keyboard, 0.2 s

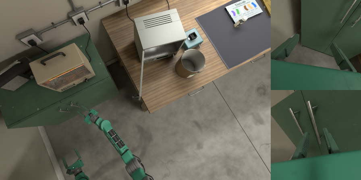R -439 1211 72, -84 4 54, 54 0 84, 43. L -525 1289 -290, -59 28 76, 79 0 61, 104. Base. Camera 1435, 0 98 18, 100 0 0

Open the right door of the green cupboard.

R> a23 f2 w15
